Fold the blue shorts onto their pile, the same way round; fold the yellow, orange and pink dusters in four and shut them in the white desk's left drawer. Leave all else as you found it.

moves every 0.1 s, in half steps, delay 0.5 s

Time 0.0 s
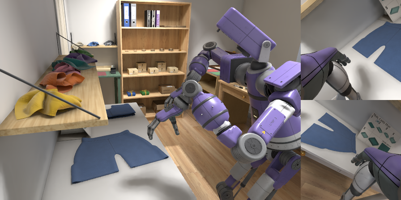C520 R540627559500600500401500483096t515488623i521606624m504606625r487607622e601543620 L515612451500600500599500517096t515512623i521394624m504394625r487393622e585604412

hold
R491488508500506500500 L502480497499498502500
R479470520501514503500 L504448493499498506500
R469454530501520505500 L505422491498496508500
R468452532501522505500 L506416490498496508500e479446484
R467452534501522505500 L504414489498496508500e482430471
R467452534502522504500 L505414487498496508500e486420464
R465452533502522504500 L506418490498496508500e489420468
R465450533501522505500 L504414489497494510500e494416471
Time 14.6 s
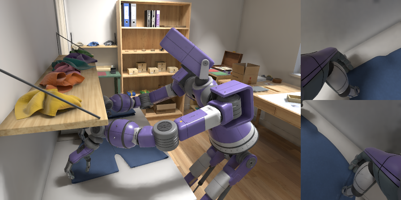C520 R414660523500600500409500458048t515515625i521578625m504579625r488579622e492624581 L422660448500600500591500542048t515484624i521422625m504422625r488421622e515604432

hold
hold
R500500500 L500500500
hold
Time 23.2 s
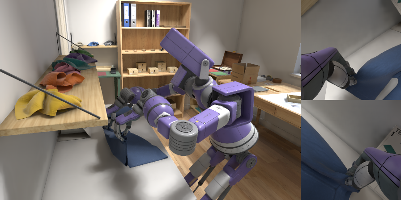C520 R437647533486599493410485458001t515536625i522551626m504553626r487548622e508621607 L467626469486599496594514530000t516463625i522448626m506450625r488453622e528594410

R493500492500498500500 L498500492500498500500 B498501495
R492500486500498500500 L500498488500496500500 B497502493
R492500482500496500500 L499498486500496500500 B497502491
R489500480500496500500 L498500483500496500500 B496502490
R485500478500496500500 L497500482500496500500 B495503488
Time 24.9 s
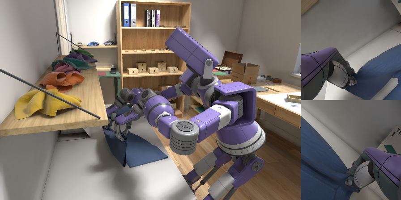C520 R437647533487599493411485458001t515536625i522551626m504553626r487548622e514625599 L467626469487599496594514530000t516463625i522448626m506450625r488453622e528593410

R473500450499490502500 L495500460500490500500 B490506474
R472500449500490500500 L495498460500490500500 B490506474
R473498450500490500500 L495498460500490500500e514492483 B490505475
R473500450500490500500e474486462 L496500463500490500500e514492483 B490505475
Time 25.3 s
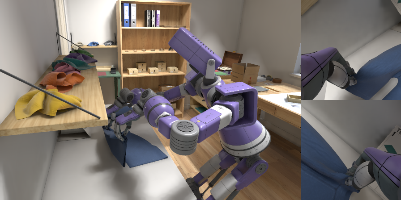C520 R437647533487599493411485458001t515536625i522551626m504553626r487548622e519625593 L467626469487599496594514530000t516463625i522448626m506450625r488453622e529593410

R474502453500490500500 L496500463500490500500e514492483 B490505475
R475498455501492503500 L497498466500490500500 B491505477
R475500455502492501500 L495500465500490500500 B491505477
R476498458500492500500 L496500467500492500500 B492505478
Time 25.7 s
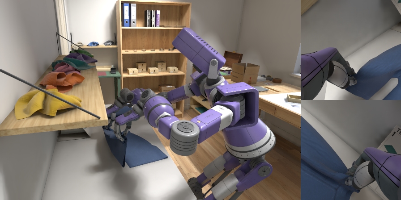C520 R437647533487599493411485458001t515536625i522551626m504553626r487548622e523623588 L467626469487599496594514530000t516463625i522448626m506450625r488453622e529593410

R478500462500492500500 L497500468500492500500 B492505480
R480502463499492502500 L496500470499492502500 B492505481
R481500466499492502500 L497500473499494502500 B493504482
R483500469500494500500 L498500476500494500500 B494503484
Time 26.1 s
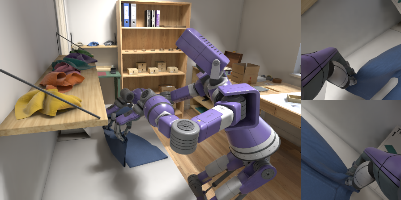C520 R437647533487599493411485458001t515536625i522551626m504553626r487548622e526621585 L467626469487599496594514531000t516463625i522448626m506450625r488453622e529592410

R485500475500496500500 L496498479500494500500 B495503486
R486500476500496500500 L497500482500494500500 B495503488
R489500480500496500500 L498500483500496500500 B496503489
R491498483502496501500 L499500486 B496502491
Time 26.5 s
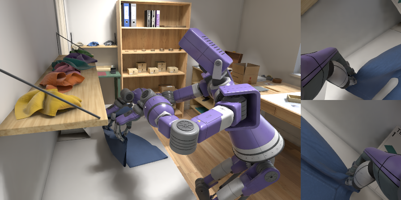C520 R437647533486599493411485458001t515536625i522551626m504553626r487548622e530618579 L467626469486599496594514530000t516463625i522448626m506450625r488453622e529592409

R493500489 L498500492500498500500 B497501493
R495502493500498500500 L499500495 B498501496
R498500496 B499500498
hold
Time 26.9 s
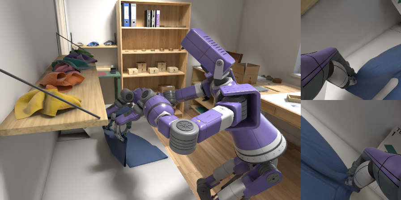C520 R437647533487599493410485458001t515536625i522551626m504553626r487548622e532617577 L467626469486599496594514531000t516463625i522448626m506450625r488453622e528592409

hold
hold
hold
hold
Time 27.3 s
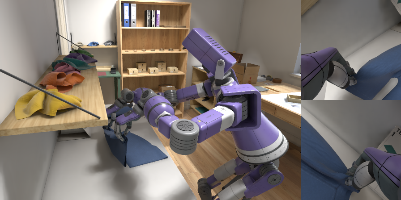C520 R437647533487599493411485458001t515536625i522551626m504553626r487548622e533615575 L467626469486599496594514530000t516463625i522448626m506450625r488453622e528592409

R500500500
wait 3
R502500501 L503500502
R507502504498500503500 L518502508498502503500
R514504508495500509500 L535506516498502508500
R519504511496500511500 L544508521497502510500
R519504511496500511500 L545508522498502508500
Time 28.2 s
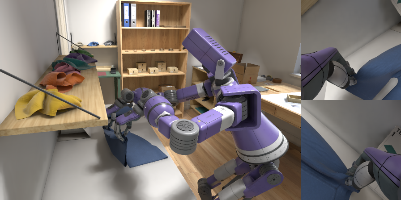C520 R437647533487599493411485458001t515536625i522551626m504553626r487548622e533615574 L467626469486599496594514530000t516463625i522448626m506450625r488453622e528592409

R519504511496502511500 L545508522496504507500
R519506511494502510500 L546510520496504507500
R517508510494500510500 L544516521498504508500
R516510509495500509500 L538524518498502508500
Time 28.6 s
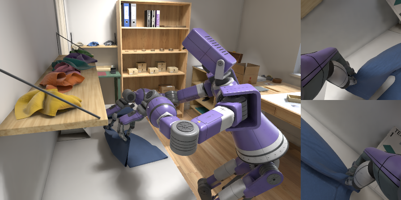C520 R440648534482598491411480458001t515536625i522551626m504553626r487548622e536619579 L473627472482598495594519529000t516463625i522448626m506450625r488453622e529594409

R516512509495500509500 L537530517499502506500e495514513
R516512509497500510500 L537532517499502506500
R516512509497500510500 L538530518499502506500
R517512507495500509500 L537530517496502507500
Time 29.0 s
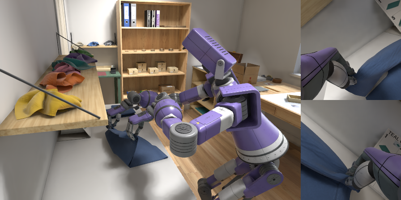C520 R443648536475596489413473460001t515536625i522551626m504553626r487548622e540624583 L481629475477597494594524526000t516463625i522448626m506450625r488453622e528595410

R517512507495500509500 L538532518496502507500
R516512509495500509500 L537532517499504506500
R512512507496500507500 L531534514499502506500e494520518
R510512506496500507500 L525536512499500506500e483496525
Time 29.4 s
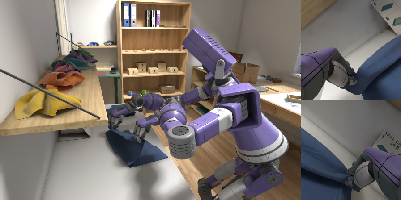C520 R446651538468594486415465460001t515536625i522551626m504553626r487548622e547629587 L489635479471596493592530524000t516463625i522448626m506450625r488453622e527600413

R509512505498500508500 L523536513499500506500e470466531
R510514506498500508500 L524536511e463444541
R510514506497500505500 L524536511498500503500e455434557
R510514506497500505500 L523538509497500505500e455436573
